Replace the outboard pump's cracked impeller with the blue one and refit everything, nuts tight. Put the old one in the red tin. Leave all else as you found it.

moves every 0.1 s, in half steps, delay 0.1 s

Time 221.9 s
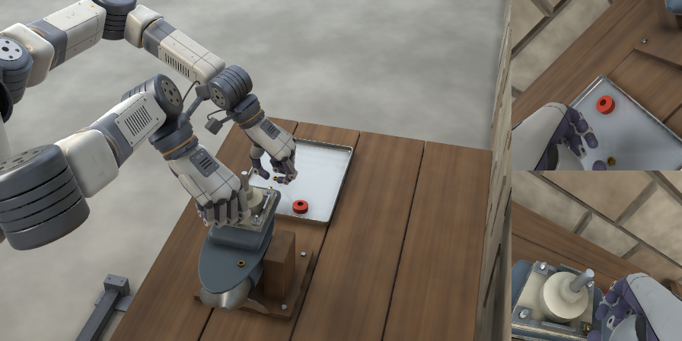C538 R481699474500600500581500442006t516532607i518562608m506543574r490540566l479539559e435632413 L503745554500600500412500547007t518469607i518437608m506456574r490460566l478461560e419675615

R497500542
R477504518t504502499
R463502483
R477498462
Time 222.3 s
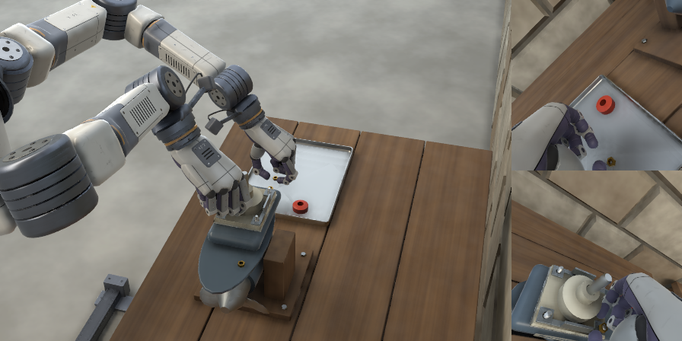C538 R479699479500600500581500442006t518533606i518563608m506543574r490540566l479539559e435631414 L504745554500600500412500547007t518469607i518437608m506456574r490460566l478461560e419675615

R503500460t499500500i500496499
R529500486
R540502523i500499500
R525502542500510500500
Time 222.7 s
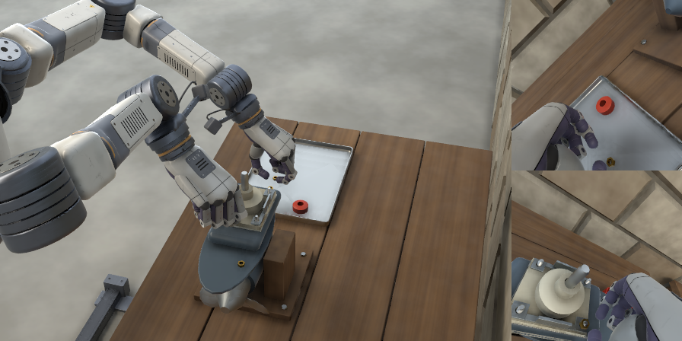C538 R481699473500600500581500442005t515532606i518561608m506543574r490540566l479539559e435632413 L503745554500600500412500547007t518469607i518437608m506456574r490460566l478461560e419675615

R501502544500524498500e516516553
R480504529500530500500t512500500e515522535
R463504493500528502500e500500504
R469498464500520500500t502500500
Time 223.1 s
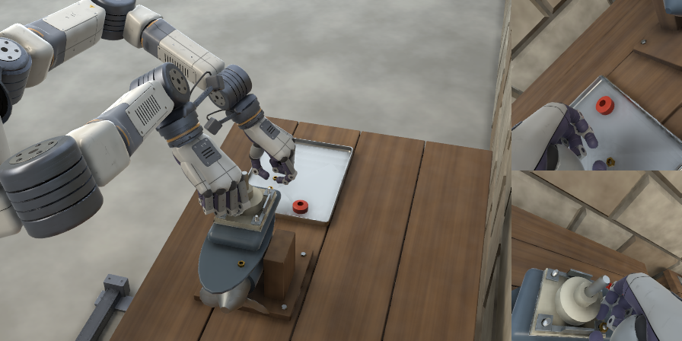C538 R480699480500600500571500429005t518532606i518562608m506543574r490540566l479539559e437634419 L504745555500600500412500547007t518469607i518437608m506456574r490460566l478461560e419675615

R489500453
R516498477t499500500
R543500513
R533502538500492500500
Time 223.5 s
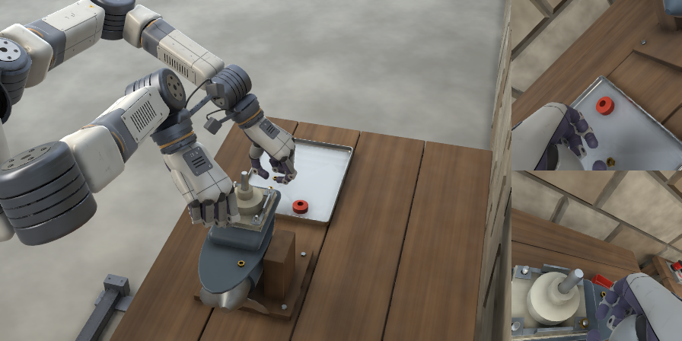C538 R480698473500600500566500425006t516531607i518561608m506543574r490540566l479539559e436634418 L503744554500600500412500547007t518469607i518437608m506456574r490460566l478461560e419675615

R501502540500476498500t504502499
R473502516500470500500t503502499
R463498483500472500500
R479498461500482500500
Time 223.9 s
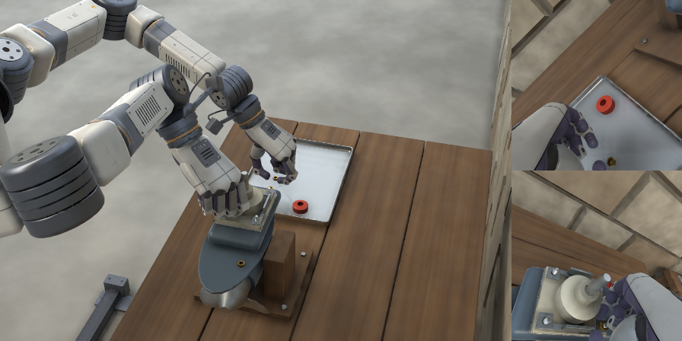C538 R479699479500600500578500437006t518533606i518563609m506543574r490540566l479539559e436633415 L504745554500600500412500547007t518469607i518437608m506456574r490460566l478461560e419675615

R503500462
R527500486500498500500t499500500
R540502523
R525502542500508500500
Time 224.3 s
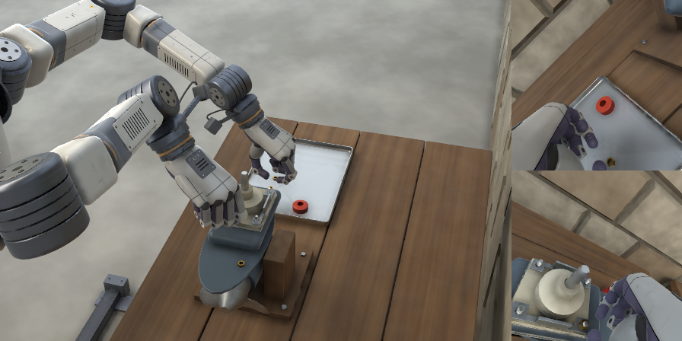C538 R481699473500600500581500442005t515532606i518561608m506543574r490540566l479539559e435634412 L503745554500600500412500547007t518469607i518437608m506456574r490460566l478461560e419675615

R501502544500524498500
R480502531500532500500
R464502497498530500500t507500500
R470498466500518500500t502500500
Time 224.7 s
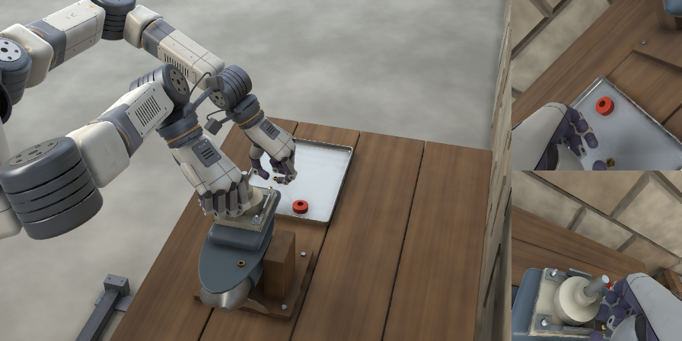C538 R480699480500600500570500429005t517532606i518562608m506543574r490540566l479539559e437634419 L504745555500600500412500547007t518469607i518437608m506456574r490460566l478461560e419675615

R488500449
R503500458t499500500
R526496498502502498500i499500500
R528500534500494500500
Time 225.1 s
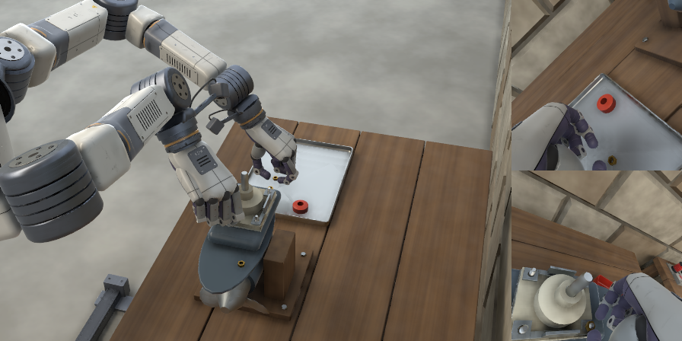C538 R480698473500600500566500425006t517531607i518561608m506543574r490540566l479539559e436635417 L503744554500600500412500547007t518469607i518437608m506456574r490460566l478461560e419675614

R507504546500478500500t503502498
R479504520500468500500
R461498483502472498500t504500500
R475496462500482498500
